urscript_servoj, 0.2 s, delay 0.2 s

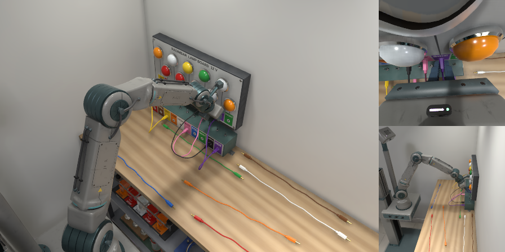R joints -25 26 -25 95 17 26 -8, 702 63 166, 58 1 -81, 1 -100 0, 12. Torso joints 454. Base. Camera -47 -486 960, 54 50 -68, 69 -72 1
servoj([-0.4429, 0.4585, -0.4366, 1.6511, 0.3048, 0.4611, -0.1354])
rq_move(226)
set_torso([0.454])
set_base([0.000, 0.000, 0.0000])

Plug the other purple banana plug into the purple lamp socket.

servoj([-0.4503, 0.4599, -0.4459, 1.6455, 0.2981, 0.4771, -0.1204])
rq_move(192)
set_base([0.000, 0.000, -0.0004])
